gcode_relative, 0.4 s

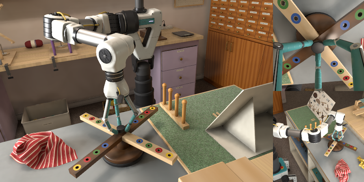R 635 -340 110, -1 0 -100, -58 -81 1, 29, tips 0 -22 198, 18 10 199, -18 9 199. Base. Camera 1261 -475 588, -85 28 -46, 34 94 -6

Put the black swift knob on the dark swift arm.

G91 G1 X1.2 Y0.3 Z0.0 A0.1 B-0.5 C38.0 S36.4
M100 (thumb) 0.0 -4.8 0.0
M100 (index) 4.2 2.8 0.5
M100 (middle) -4.0 3.2 0.4
